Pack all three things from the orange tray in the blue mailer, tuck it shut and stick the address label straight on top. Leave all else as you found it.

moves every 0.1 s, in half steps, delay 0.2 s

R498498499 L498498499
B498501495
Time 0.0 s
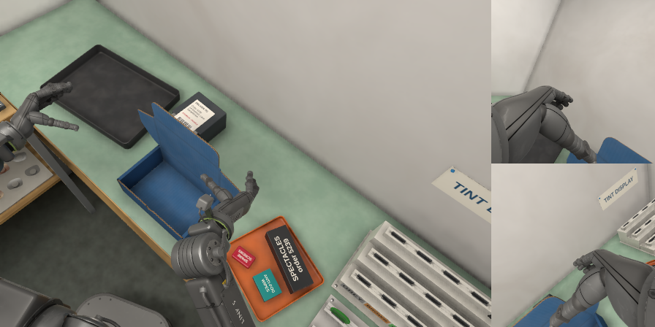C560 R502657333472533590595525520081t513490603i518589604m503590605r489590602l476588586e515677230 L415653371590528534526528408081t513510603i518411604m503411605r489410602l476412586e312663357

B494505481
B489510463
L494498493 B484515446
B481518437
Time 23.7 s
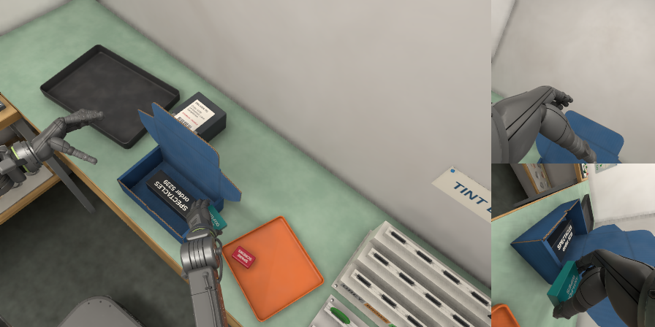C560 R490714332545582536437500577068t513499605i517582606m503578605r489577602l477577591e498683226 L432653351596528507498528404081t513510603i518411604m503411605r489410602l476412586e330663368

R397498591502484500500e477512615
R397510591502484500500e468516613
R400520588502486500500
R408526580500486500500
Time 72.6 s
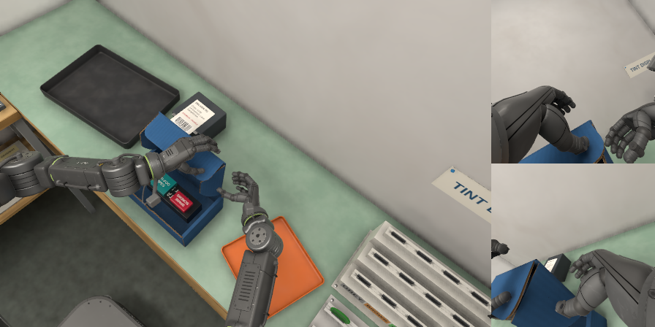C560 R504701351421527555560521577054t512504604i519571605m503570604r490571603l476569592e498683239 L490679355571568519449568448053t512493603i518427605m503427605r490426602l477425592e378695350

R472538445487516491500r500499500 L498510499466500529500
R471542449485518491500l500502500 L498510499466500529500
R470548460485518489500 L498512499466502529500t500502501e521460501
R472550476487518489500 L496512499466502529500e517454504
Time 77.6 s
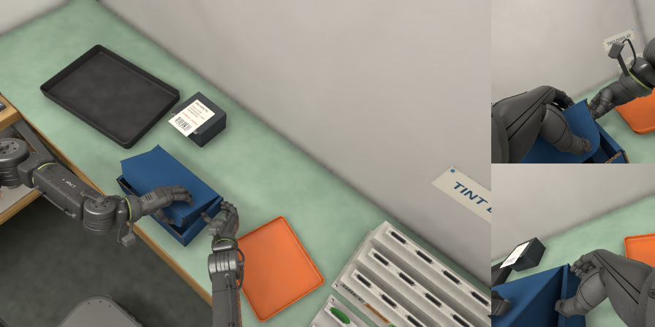C560 R495723341439545565579525557054t514506604i518573605m503573605r490573602l477574592e500676228 L473710334557582501437545437057t512497604i518427605m504427605r489426602l477425592e368693357

hold
Lt500492500m499502500
Rt480505498 Lt500492500
Lt501492500
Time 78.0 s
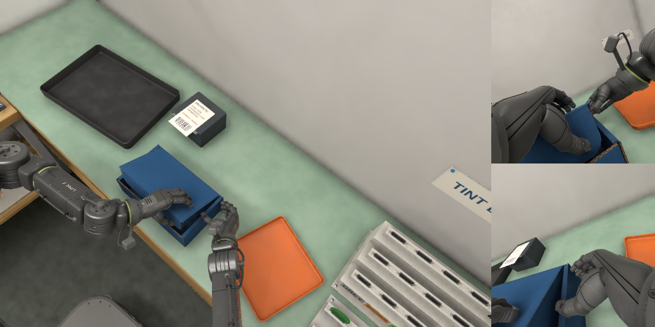C560 R495723341439545565579525556054t513506604i518573605m503573605r490573602l477574592e500676228 L473713334557582502437546437057t511496604i518427605m504427605r490427602l477425592e367695356

Rt481505498 Lt501491500
Rt481504497i500501500m500501500r500501500l500501500 Lt501492500m499502501r500500501l500499500
R500510500t480499497i500505500m500505500r500505500l499505498 L500502500496500501500t501498501i500494501m499495501r500495501l500494498
R500506500t480498497 L495500497493500506500t501504501i500489500m499489500r500491500l500491496
R500502498t481497497 L492500494489500507500t501506501i500491500m499489500r499490500l500493497
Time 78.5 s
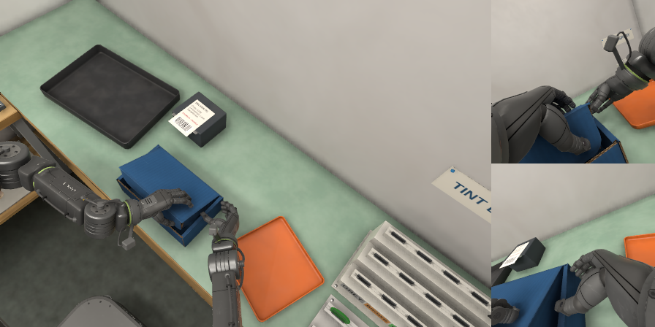C560 R495723341439545565579525557054t514506605i518573605m503573605r490573602l477575592e500676228 L473713334557582502437546437056t511495604i518427605m503426605r490426602l477425591e367695356

R500498498t482497497 L492500492491500506500t501506500r500491500
R499492494 L492504492t500503500m501498500r500497500
R502486491t484497497 L491506490t500503500m501501500
R510480483t486497497 L489512490r500502500
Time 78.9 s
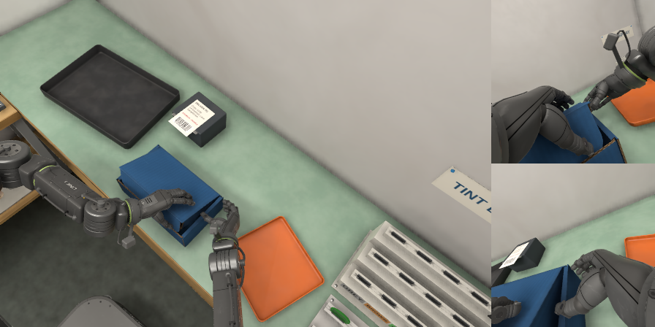C560 R495723341439546565579525556061t512504605i518577606m503577605r490578602l477577591e500676228 L472714333555584499436541435073t513502605i518417605m502415606r489415602l477417589e367695356

R521476474t489497497 L489516490r500503500
R522476474502496493500t494499498l500502499 L490522492m500503500r499504500e493508498
R514478482503492489500t506500501 L492528492503500497500m500504500e493512496
R506482490508486482500t513501503 L490534492505500495500r499504501
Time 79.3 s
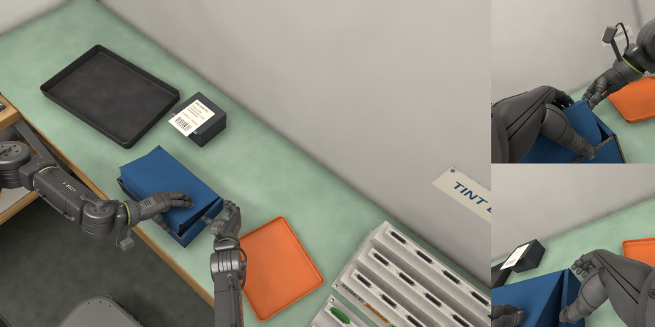C560 R497720339440546565579524556065t500500603i518577605m503577605r490578602l477577591e500674226 L471715332554584498435540435077t513505605i518416605m504414605r490413602l476416588e366696356

R499484494510480475500t512501502 L490538492508500492500r499504501
R497484495513476468500t508501501 L492538494508500492500r499505501
R496484493514472464500 L492538494508500492500m499503500
R498482492515470459500 L495532495507500494500
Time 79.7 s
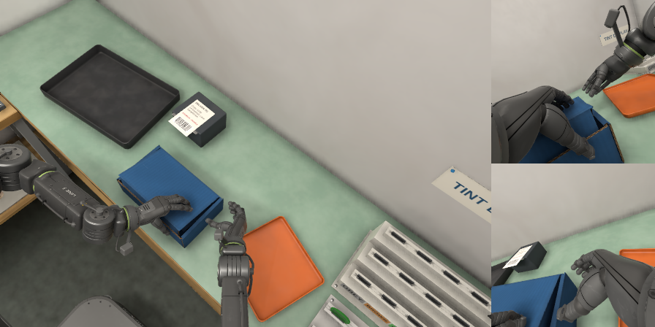C560 R499718337439549563577516562065t509500604i518577605m503577605r490578602l478576591e501672223 L470720331556583500436543436076t513505605i518416605m504416605r490415602l476416588e365698355

R498482490517468459500 L495524497r500504501
R496480491517468459500 L498512499
R496482491517468459500 L498502499m500501500
R498482492517470459500 L498496499
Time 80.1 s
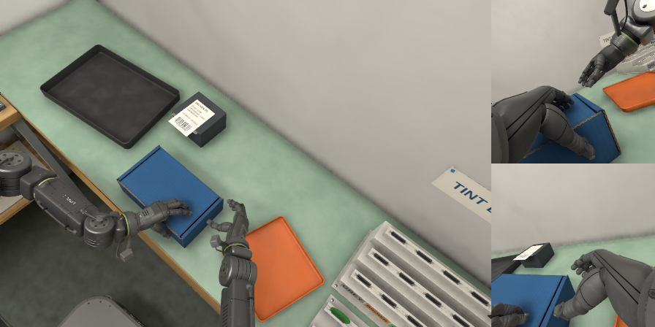C560 R499715336441556557568497573064t512501604i518577605m503577605r490578602l478576591e500675221 L470725331559581504438548438075t513505605i518416605m503418605r489416602l476416588e364702353

R498482492517470459500 L498490499m500501500r500504501
R498482492517470459500 L498476499
R496482491517468459500 L496462499m500499500e507478511
R496482491517468459500 L496442499m500498500r500499500e510468514
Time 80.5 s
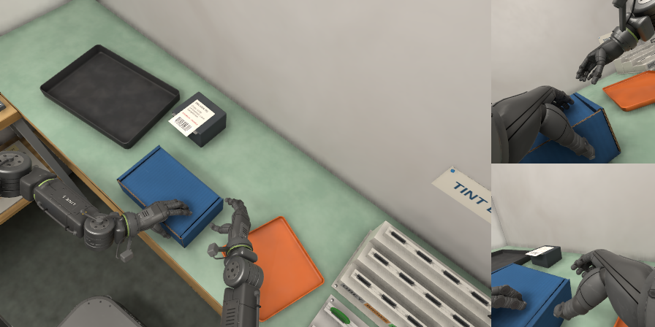C560 R500713335445564553552477582064t512501604i518578605m503577605r490578602l478576591e498681219 L470725331559581504438548438075t513505605i518416605m503418605r489417602l476416588e364702353

R496482491517468459500 L496424501r500497499e513460518
R496480491517470459500 L498420500e514460517
R498482490517470461500 L498424499e514462515
R498486492513476468500 L498444499
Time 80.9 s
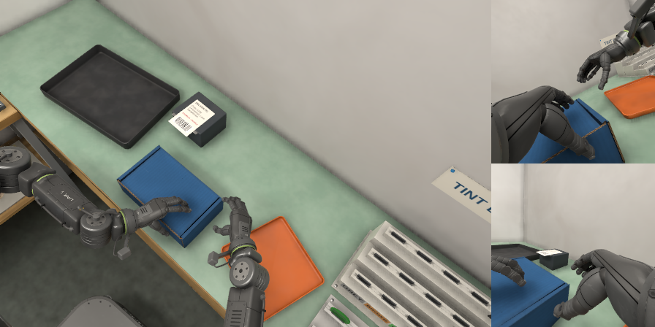C560 R500711333450570551533462586064t512501604i518578605m503577605r490578602l478576591e497684219 L470719331559581504438548438075t513505605i518416605m503417605r489418603l476416588e365698355

R497490495509484479500 L496464499
hold
R496496499
hold
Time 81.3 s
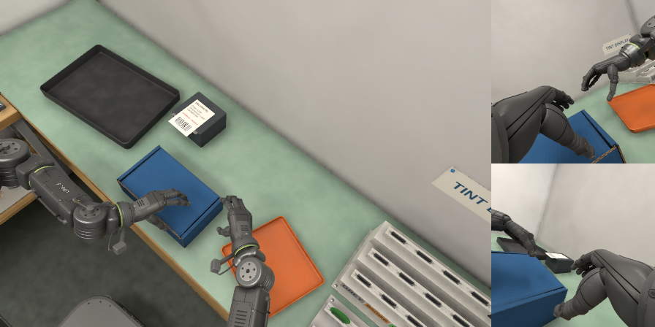C560 R500709332457575550510449586064t512501604i518578605m503577605r490578602l478576591e497687219 L470708331559581504438548438076t513505605i518416605m503416605r489416602l476416588e366693357

hold
L498500499
Lt500501499i500499500r500502500
Lt500503499i501497500m501498500r500516499l501508503
Lt500505498i502496499m502496500r501539486l503533502
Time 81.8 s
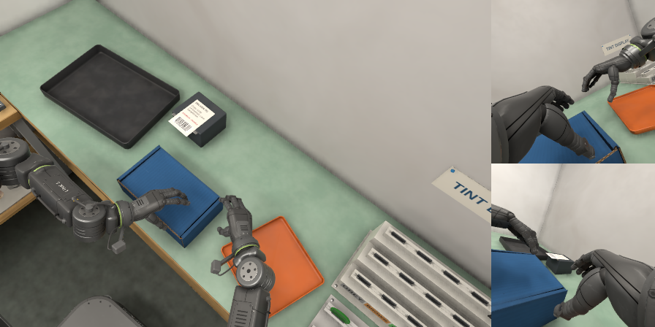C560 R500708332458576550508448585064t512501604i518578605m503577605r490578602l478576591e497687219 L470707331559581504438548438076t513505605i518416605m503416605r489416602l476416588e367693357

Lt500505499i502496499m502495500r502545465l506549483
Lm501496500r502533459l505541462
Lr502513470l502519461
Lr501502488l500503479
